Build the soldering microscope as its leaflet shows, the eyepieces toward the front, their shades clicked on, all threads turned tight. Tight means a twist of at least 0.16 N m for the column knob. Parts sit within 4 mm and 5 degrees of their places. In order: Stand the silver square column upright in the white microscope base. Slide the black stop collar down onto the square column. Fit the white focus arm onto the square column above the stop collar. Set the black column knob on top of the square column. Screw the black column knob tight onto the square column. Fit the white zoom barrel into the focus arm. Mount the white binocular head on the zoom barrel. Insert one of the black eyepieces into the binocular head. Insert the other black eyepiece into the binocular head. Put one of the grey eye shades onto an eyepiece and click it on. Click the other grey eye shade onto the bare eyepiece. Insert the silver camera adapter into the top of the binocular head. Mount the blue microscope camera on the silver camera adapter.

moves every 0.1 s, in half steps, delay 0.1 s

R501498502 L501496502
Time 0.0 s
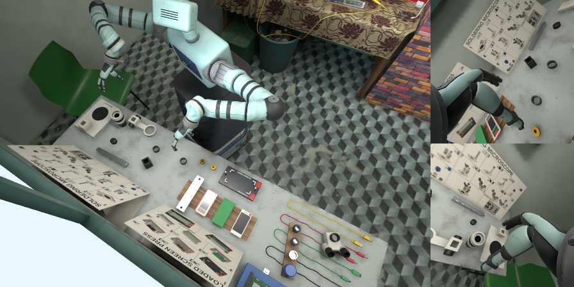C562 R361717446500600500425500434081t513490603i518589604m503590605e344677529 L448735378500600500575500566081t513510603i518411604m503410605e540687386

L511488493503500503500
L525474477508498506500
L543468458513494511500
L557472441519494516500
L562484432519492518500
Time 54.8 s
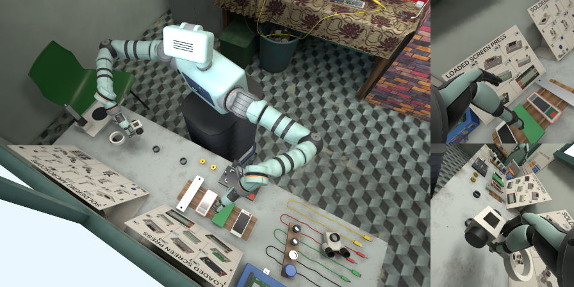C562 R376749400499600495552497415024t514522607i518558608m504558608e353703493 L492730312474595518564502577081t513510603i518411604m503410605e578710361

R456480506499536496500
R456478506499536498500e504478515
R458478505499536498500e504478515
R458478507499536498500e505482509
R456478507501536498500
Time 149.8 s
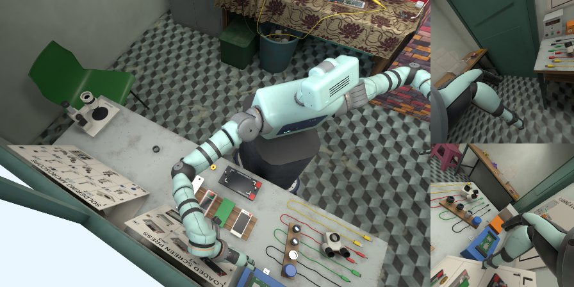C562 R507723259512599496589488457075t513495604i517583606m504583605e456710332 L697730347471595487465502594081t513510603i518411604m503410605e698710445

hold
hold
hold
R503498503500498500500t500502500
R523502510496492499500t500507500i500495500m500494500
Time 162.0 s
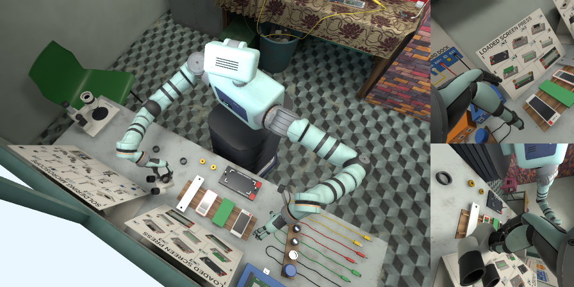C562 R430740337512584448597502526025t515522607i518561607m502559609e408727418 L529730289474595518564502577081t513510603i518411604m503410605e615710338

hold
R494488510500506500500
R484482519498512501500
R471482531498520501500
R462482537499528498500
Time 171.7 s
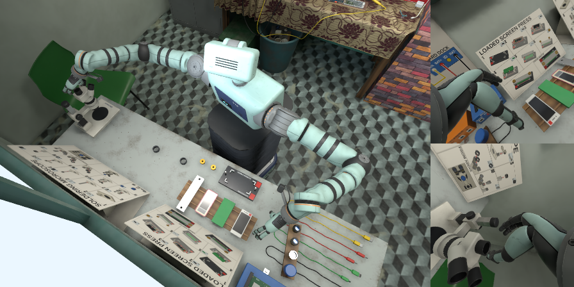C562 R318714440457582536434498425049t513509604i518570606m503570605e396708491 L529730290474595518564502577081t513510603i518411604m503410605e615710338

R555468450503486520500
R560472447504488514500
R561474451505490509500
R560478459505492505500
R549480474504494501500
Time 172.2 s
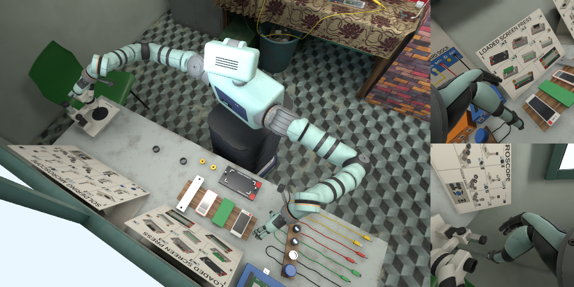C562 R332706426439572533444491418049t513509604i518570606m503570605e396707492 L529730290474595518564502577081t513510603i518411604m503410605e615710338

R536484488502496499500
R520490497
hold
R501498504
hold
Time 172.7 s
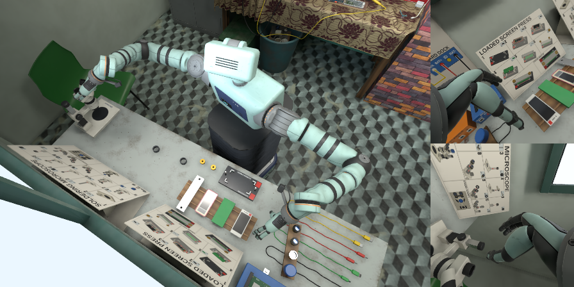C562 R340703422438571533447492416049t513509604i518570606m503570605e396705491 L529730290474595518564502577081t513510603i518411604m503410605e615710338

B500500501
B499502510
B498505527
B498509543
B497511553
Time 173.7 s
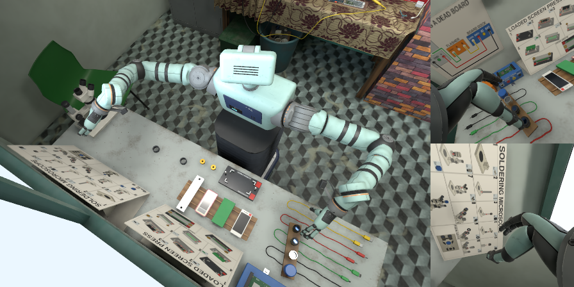C562 R357703375432571517468492405049t513509604i518570606m503570605e393705456 L572731292470595512544502590081t513510603i518411604m503410605e643710360

B500503513
B500506527
B500509543
B500511554
B500512558
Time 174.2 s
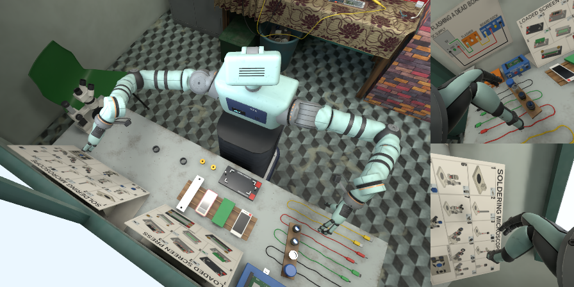C562 R365704357431572510478492403049t513509604i518570606m503570605e395705440 L587730296470595509534502594081t513510603i518411604m503410605e653710370

B499512555
B499510545
B500506530
B500503514
B501503514
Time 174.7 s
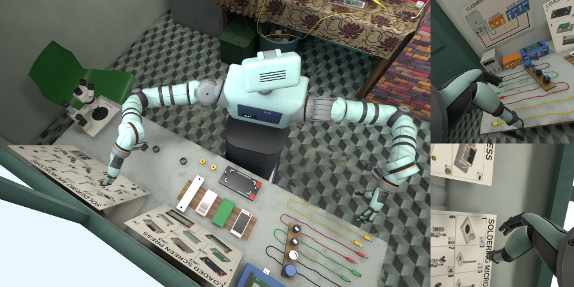C562 R388703325430571497496492400049t513509604i518570606m503570605e401705413 L618730306468595503517503599081t513510603i518411604m503410605e668710391

B502506528
B502509544
B502511554
B503512558
B503512554
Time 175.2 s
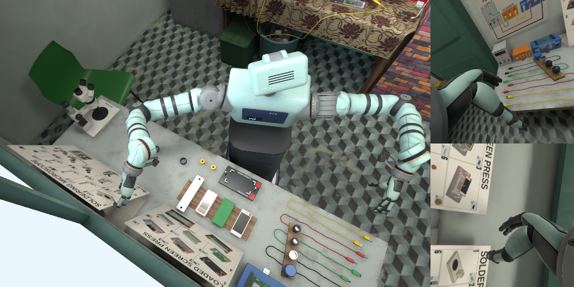C562 R402704308431572490507492401049t513509604i518570606m503570605e408705393 L633730313469595500506502600081t513510603i518411604m503410605e675710406

B502509543
B501505527
hold
hold
hold
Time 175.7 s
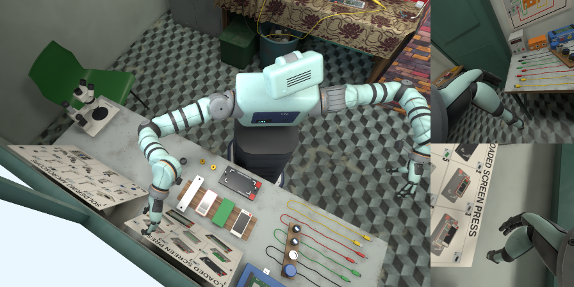C562 R429703286433571479523492403049t513509604i518570606m503570605e418705374 L656730328469595495490502599081t513510603i518411604m503410605e681710423

hold
hold
hold
hold
hold
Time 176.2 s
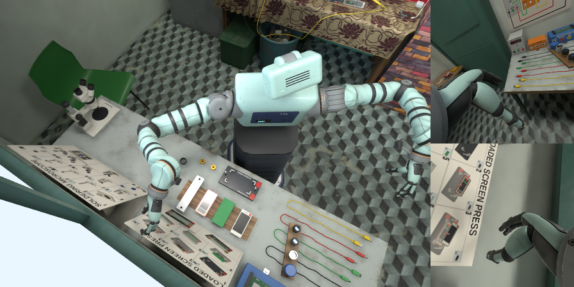C562 R428703286433571479522492403049t513509604i518570606m503570605e418705374 L655730327469595495490502600081t513510603i518411604m503410605e681710423

R510480508501492502500t500502500i500499500
R524464512503484505500t500507500i500496500m500498500
R538476519506476507500t500503500i500499500m500499500
R549498522508468506500t499500500
R553512521508464506500t500497500
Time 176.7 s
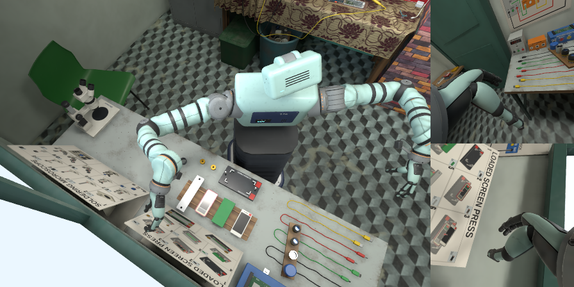C562 R433699288434570473534496406043t513513604i518567606m503569605e418703375 L655730327469595495490502600081t513510603i518411604m503410605e681710423

R555518520508464506500
R557522520508466506500t500499500
R559526519510464506500
R561530519509464504500e502524493
R561530519509464502500e505528488
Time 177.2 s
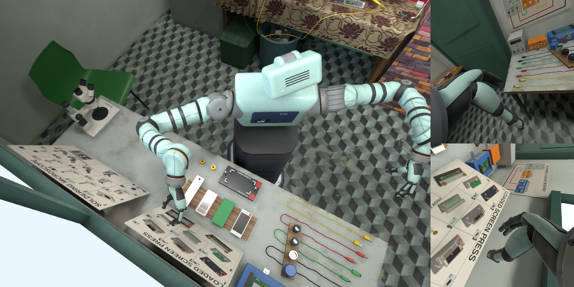C562 R450704293441568457563506423046t513510604i518568605m503569605e417704377 L655730327469595495490502600081t513510603i518411604m503410605e681710422

R565532518509464502500e508526483
R567534517509464502500e509526481
R568534515511464501500e512528476
R570534514511464501500e518530468
R574536513508464500500e517532471
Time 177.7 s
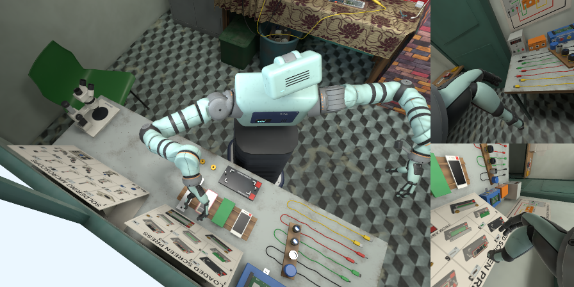C562 R469714296456571445585514449046t513510604i518568605m503569605e419711373 L655730327469595495490502600081t513510603i518411604m503410605e681710422

R575538511508464498500e522536467
R577538510508464498500e529540461
R581540509508464498500e535540460
R583542509507464496500e541542458
R585540506507464496500e545546459
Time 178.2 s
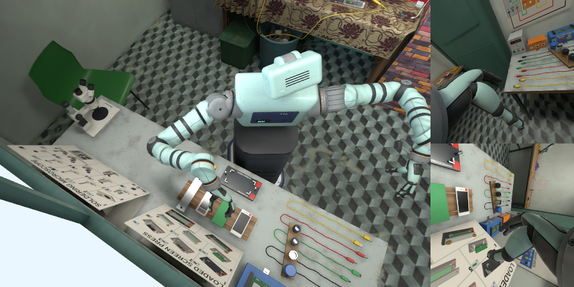C562 R491726299476576439597516483046t513510604i518568605m503569605e426721363 L655730327469595495490502600081t513510603i518411604m503410605e681710423

R588542505507464496500e553548457
R590542503505466495500e558548460
R589544501504468493500e559550466
R589542499504468493500e564548468
R588540497502468493500e569544473
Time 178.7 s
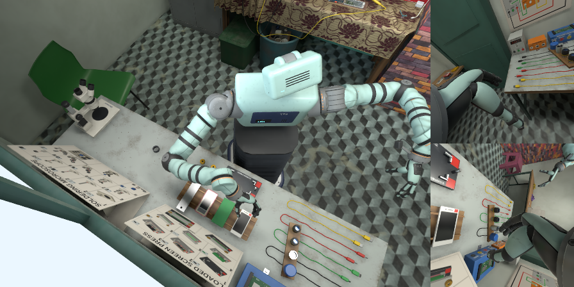C562 R517739299500580440598512516046t513510604i518568605m503569605e440734352 L655730327469595495490502600081t513510603i518411604m503410605e681710422

R590540497502470491500e570544477
R590542495502472491500e573542480
R589542491500472492500
R588540489497474490500
R584540488497476490500
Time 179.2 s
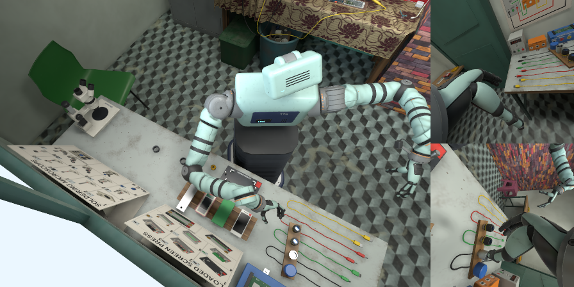C562 R544751297523581445589505544046t513510604i518568605m503569605e460745345 L655730327469595495490502600081t513510603i518411604m503410605e681710423

R575538488498480492500
R565536489496482493500
R553530488496486493500
R541524491497490495500
R525518493
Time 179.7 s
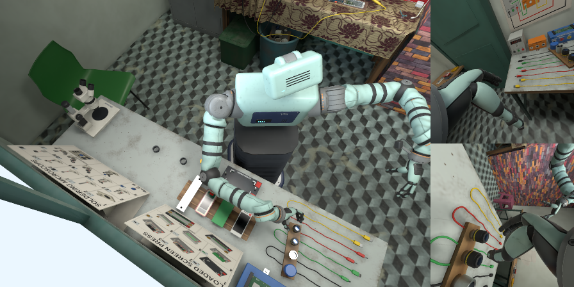C562 R565762294539577450579500561046t513510604i518568605m503569605e478750343 L655730327469595495490502600081t513510603i518411604m503410605e681710423

R512514497498498499500
R504506499
R500500500
R498498501
hold
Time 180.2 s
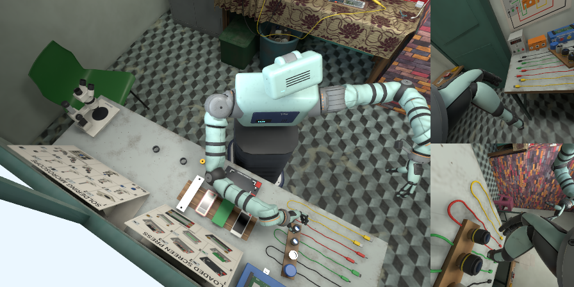C562 R570766292541576450577500564046t513510604i518568605m503569605e483751343 L655730327469595495490502600081t513510603i518411604m503410605e681710423

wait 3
R496496501
R494498502
R496498501
hold
hold
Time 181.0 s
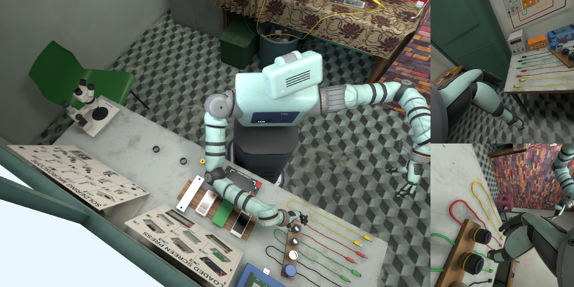C562 R569766292541576450577500564046t513510604i518568605m503569605e482751343 L655730327469595495490502600081t513510603i518411604m503410605e681710423

hold
R499506502500498500500
R499518502500496500500
R499524502500496500500
R497526503500496500500
R497524503
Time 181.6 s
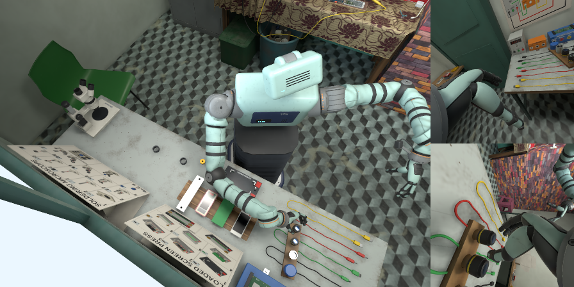C562 R569770292542576451576500565046t513510604i518568605m503569605e483752344 L655730327469595495490502600081t513510603i518411604m503410605e681710423

R499522502
R499514502
R499508502
hold
hold
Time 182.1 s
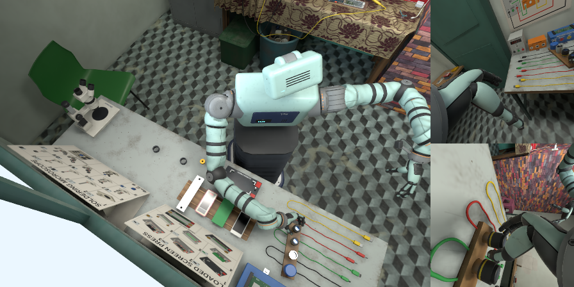C562 R569776292543576452575500566046t513510604i518568605m503569605e484754346 L655730327469595495490502600081t513510603i518411604m503410605e681710423

hold
Rt502514500i500487500m500488500
Rt502518500i500486500m500487500
Rm500487500
Rt501511500i499492499
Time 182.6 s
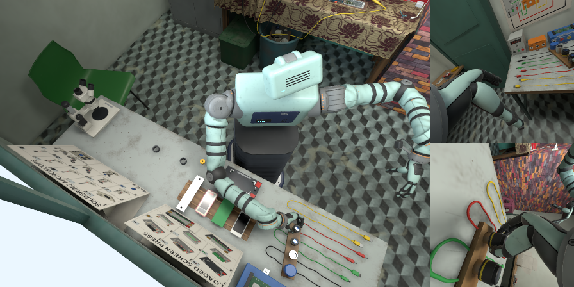C562 R569776292543576452575500566029t514519605i518560606m503561605e484754346 L655730327469595495490502600081t513510603i518411604m503410605e681710423

Rt501518498i499489498m500491499
R498498501t502526494m501488497
Rt502530491
Rt502530491
Rt501530491
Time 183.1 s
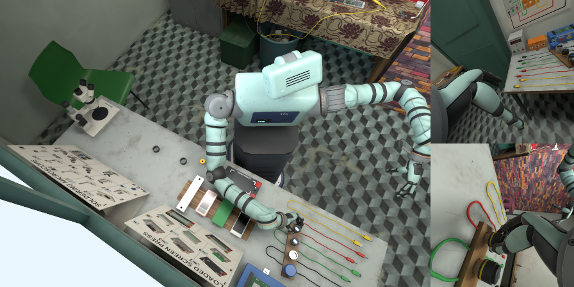C562 R569776292542576451575500566025t514521607i518559607m504559607e484754346 L655730327469595495490502600081t513510603i518411604m503410605e681710423

hold
hold
hold
R499474502
R494446502e499484488
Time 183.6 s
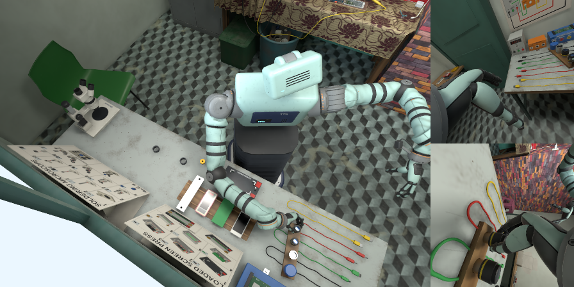C562 R569776292542576451575500566025t514522607i518560607m504559607e484754346 L655730327469595495490502600081t513510603i518411604m503410605e681710423

R475428498
R449422497499502498500
R425426499501504498500
R410436503501506498500
R405446509501508496500
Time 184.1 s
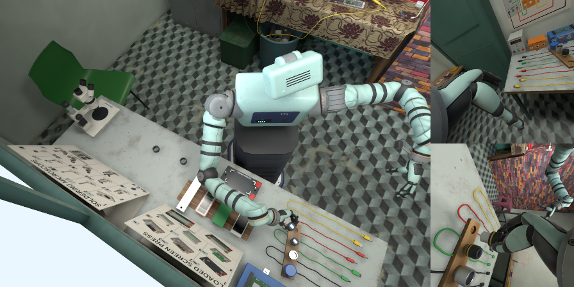C562 R557757292542576451577499564025t514523607i518561607m504560608e475748343 L655730327469595495490502600081t513510603i518411604m503410605e681710423

R402452514501508496500
R402456520501510496500
R401460524500512494500
R402464528500514494500e424500547
R401466533500516494500e428500554
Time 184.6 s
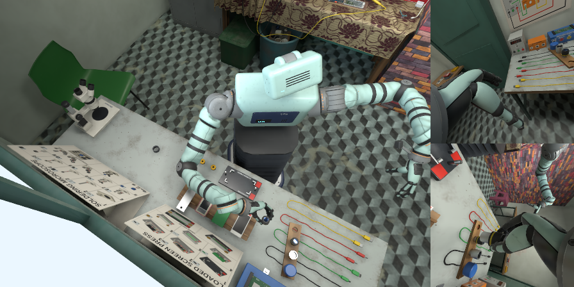C562 R530745296540574446583496556025t514523607i518561607m504560608e452745350 L655730327469595495490502600081t513510603i518411604m503410605e681710423

R402468536502518491500
R403468540502520491500
R404470544500520492500
R405472546500520492500
R407476548502522491500e449496590
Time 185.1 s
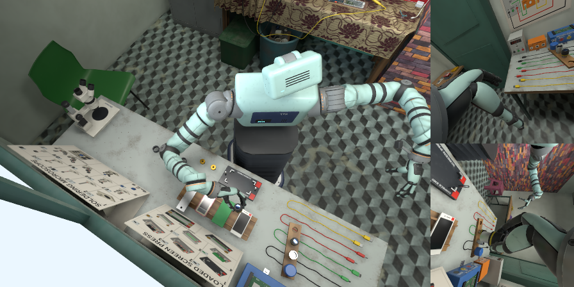C562 R503736307535571439591489539025t514523607i518561607m504560608e431744369 L655730327469595495490502600081t513510603i518411604m503410605e681711423

R410476549502524493500e458498592
R414478550500524494500
R420480550500522492500
R422480550502524493500
R423482552502524493500
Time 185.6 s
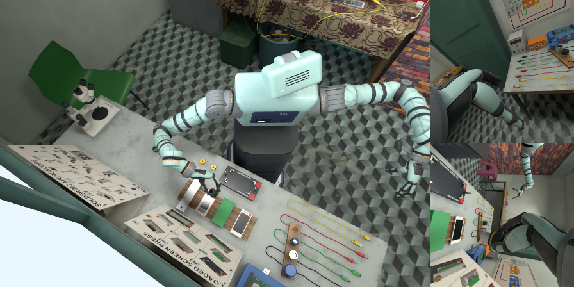C562 R479730321526569432597481518025t514523607i518561607m504560608e421743395 L655730327469595495490502600081t513510603i518411604m503410605e681710423

R421482554500524494500
R420482557500528494500e510514584
R419482561502530491500e516516585
R416482564502530491500
R416482566500530494500
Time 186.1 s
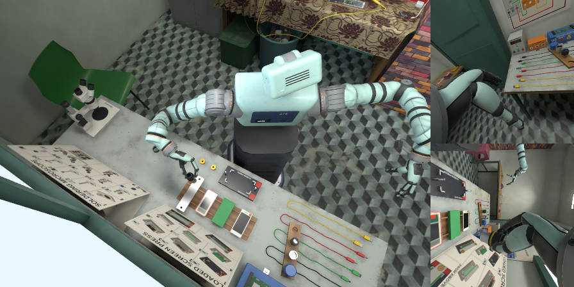C562 R457726336513568428596474493025t514523607i518561607m504560608e422746420 L655730327469595495490502600081t513510603i518411604m503410605e681710422

R417482568500530494500
R419484567500532494500
R419484567500534494500
R420484571500534494500
R425486568500530494500
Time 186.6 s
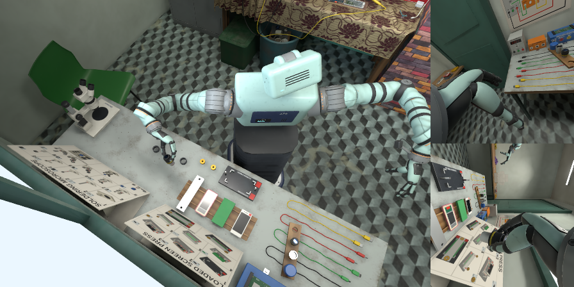C562 R434722355495568426588468465025t514523607i518561607m504560608e429747441 L655730327469595495490502600081t513510603i518411604m503410605e681710422

R453490541501518498500
R483496515
R497498503500502500500
hold
hold
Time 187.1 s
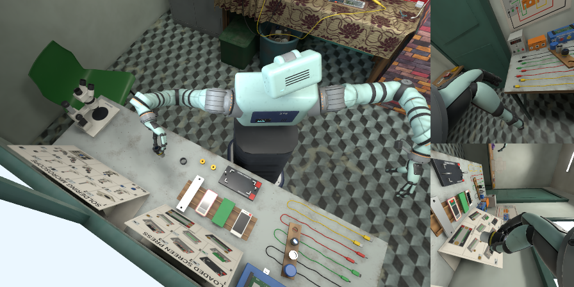C562 R425721362488568428583467455025t514523607i518561607m504560608e433746449 L655730327469595495490502600081t513510603i518411604m503410605e681710422

hold
R466492534499514498500e512502515
R434486563498530494500
R425484574498534494500
R425486574499534496500
R425488574499534496500
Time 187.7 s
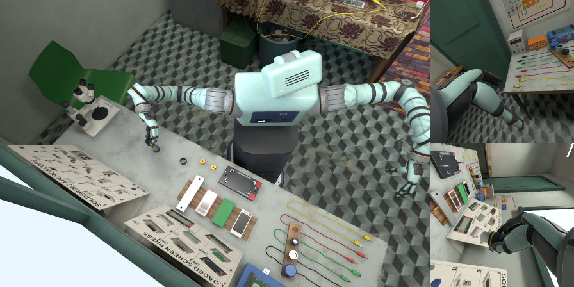C562 R414718373478568430573464442025t514523607i518561607m504560608e438745455 L655730327469595495490502600081t513510603i518411604m503410605e681710422

R425488574499536496500
R425488576499536496500
R426488578499536496500
R426490578498536499500
R427490577498536499500e507494511
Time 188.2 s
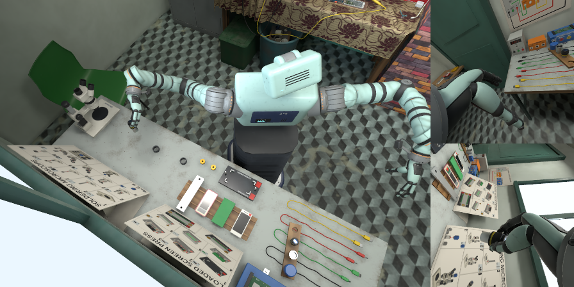C562 R395716391461568439551461424025t514523607i518561607m504560608e443742463 L655730327469595495490502600081t513510603i518411604m503410605e681710422

R427488577498536499500e504494507
R427490575498538499500e502490508
R427490577496538499500e500490506
R430490579496536499500e495488503
R430492579496538499500e494492500
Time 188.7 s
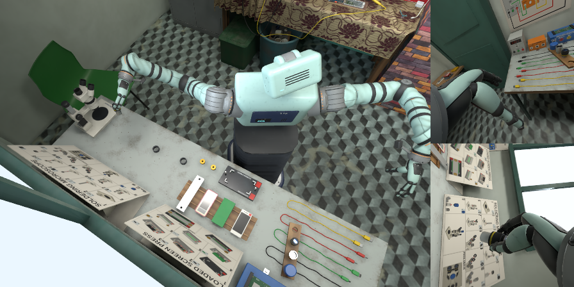C562 R372714415442568454519457412025t514523607i518561607m504560608e444739466 L655730328469595495490502600081t513510603i518411604m503410605e681710422

R430492579494538500500
R430492579494538500500
R428492579494538500500
R428494579492538500500
R430494579492538500500
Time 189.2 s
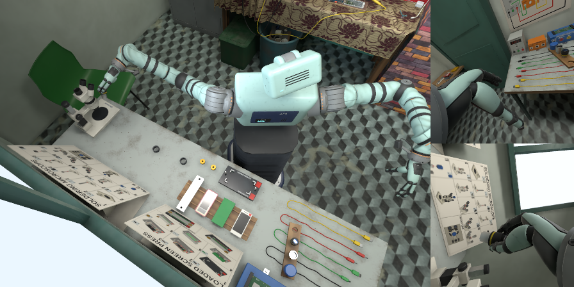C562 R352712438431567472488451414025t514523607i518561607m504560608e440735465 L655730328469595495490502600081t513510603i518411604m503410605e681710422

R430494579492538500500
R430496579490538501500
R431498576489538499500
R435500573489536499500
R439502566490532501500
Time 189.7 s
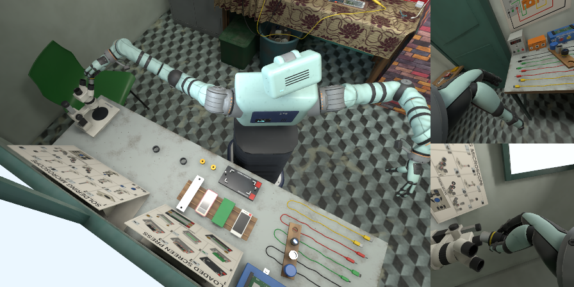C562 R333712460426566489460443428025t514523607i518561607m504560608e434727463 L655730328469595495490502600081t513510603i518411604m503410605e681710422

R446504554490528501500
R457512532494522500500
R464520514496516501500
R477520500498510501500
R488516493
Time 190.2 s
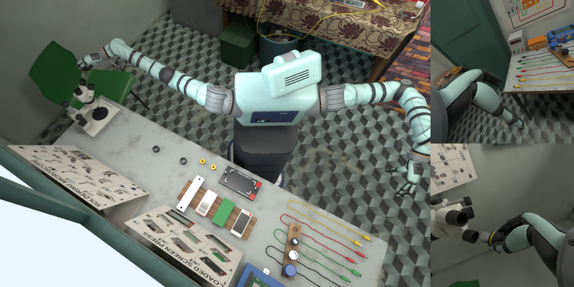C562 R319716472425566499446438443025t514523607i518561607m504560608e427717457 L655730328469595495490502600081t513510603i518411604m503410605e681710422

R494506493
R499500496
hold
hold
hold
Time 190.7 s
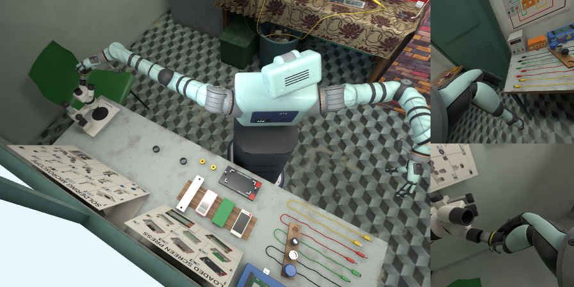C562 R317718471425566501445438444025t514523607i518561607m504560608e426718456 L655730328469595495490502600081t513510603i518411604m503410605e681710422

hold
hold
R504498499
hold
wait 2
R501498502499498498500
